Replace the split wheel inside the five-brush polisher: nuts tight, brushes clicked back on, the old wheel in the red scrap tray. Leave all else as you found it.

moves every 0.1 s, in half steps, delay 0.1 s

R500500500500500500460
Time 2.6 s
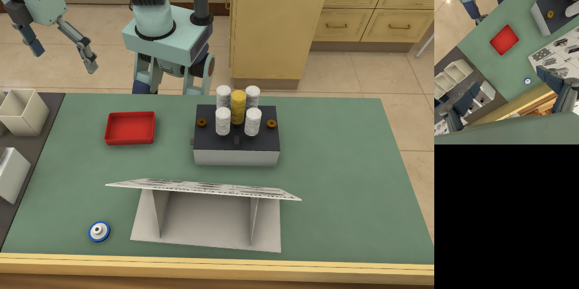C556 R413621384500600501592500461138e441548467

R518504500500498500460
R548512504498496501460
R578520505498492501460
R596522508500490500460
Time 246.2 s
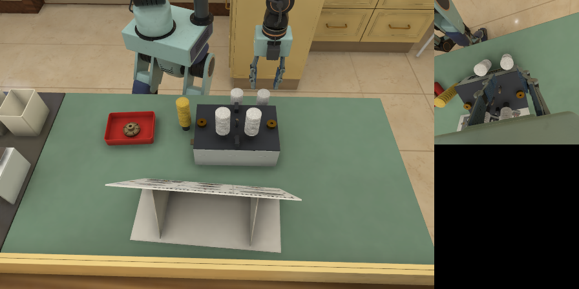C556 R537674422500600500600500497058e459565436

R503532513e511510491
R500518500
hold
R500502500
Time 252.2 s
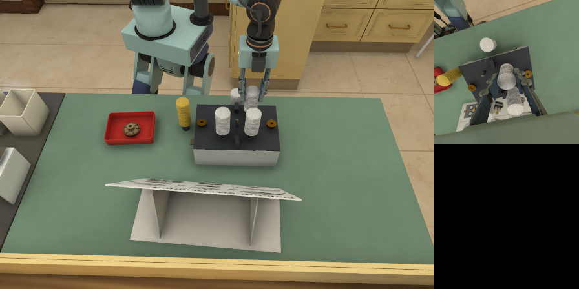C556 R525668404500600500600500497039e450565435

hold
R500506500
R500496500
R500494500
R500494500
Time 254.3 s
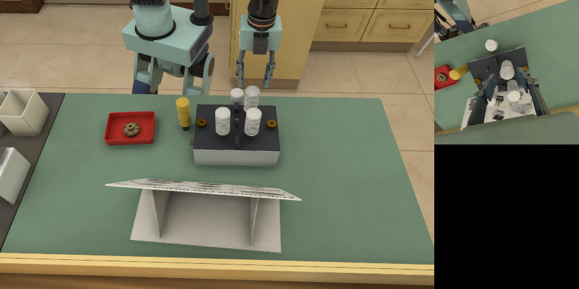C556 R525652405500600500600500497058e447560441

R468534571e479476546
R472552569e484482534
R475568560e494490521
R480576548e501498502
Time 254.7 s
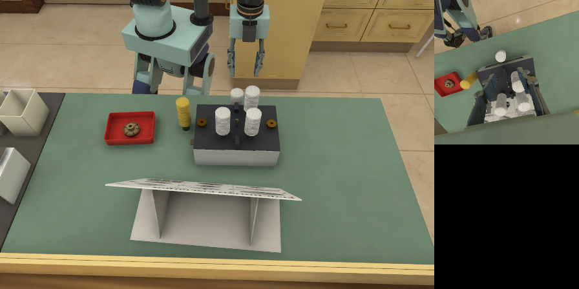C556 R518657419500600499600500497058e443554451

R489582527
R493584511
R498564501
R500536500
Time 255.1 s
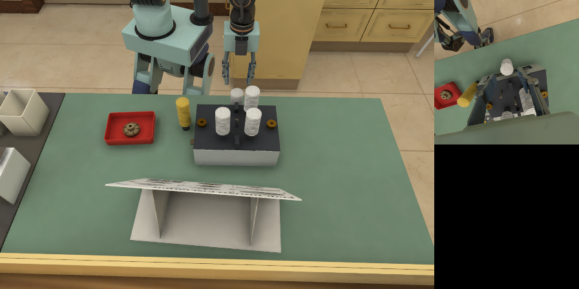C556 R516675426500600500600500497058e446556448

R500516500
hold
hold
R500500500
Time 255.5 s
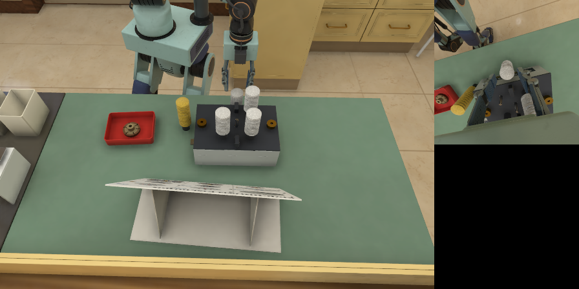C556 R515680426500600500600500497058e448558445

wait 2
R500514500
R500530500
R500540500
R500542500
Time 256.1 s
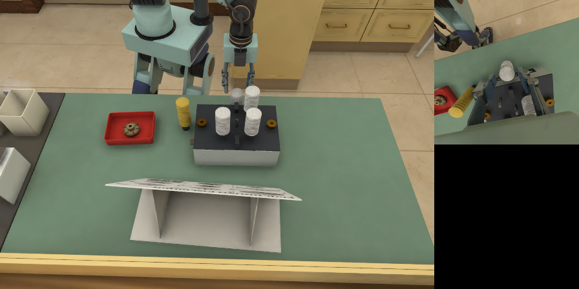C556 R515684426500600500600500497058e449559443

R500538500
R502528499e509514482
R500516500e502510487
R500508500
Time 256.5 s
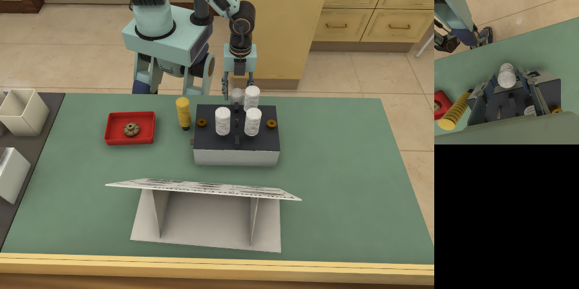C556 R516692426500600500600500497058e452562438

hold
R500502500
R500500500500500500470
hold
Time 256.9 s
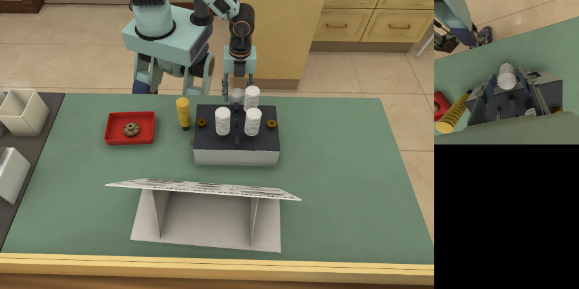C556 R516693426500600500600500497058e452563437

hold
hold
hold
hold
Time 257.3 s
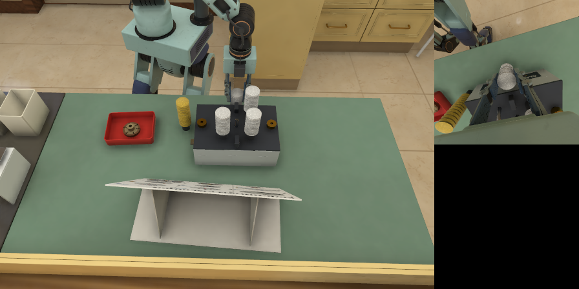C556 R516693426500600500600500497040e452563437

hold
hold
R500484500
R500462500
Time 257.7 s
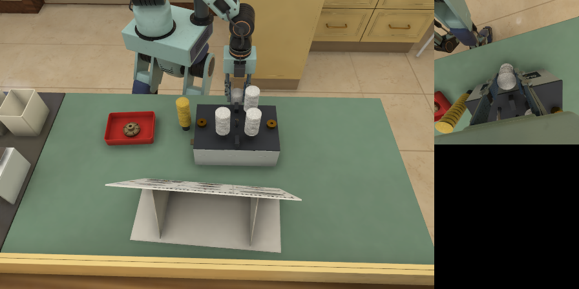C556 R516693426500600500600500497039e452563437

R500434500
R498414501
R498404501e469468553
R499404498e472474550
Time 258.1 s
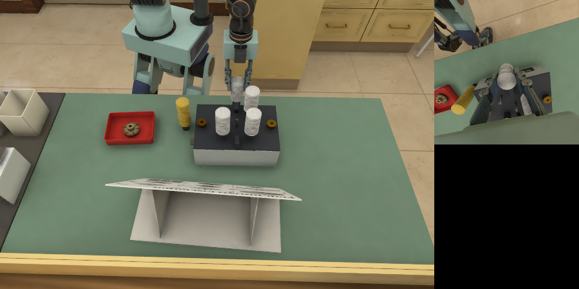C556 R516680426500600500600500497039e447557446

R495406491e476476549
R490414482e480482541
R475440455e479494515
R462470430e477506488
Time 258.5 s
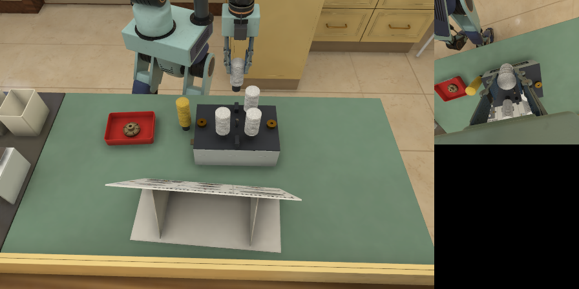C556 R514657423500600499600500497039e442552457

R456494420e474514469
R458504426
R469510448
R484514472
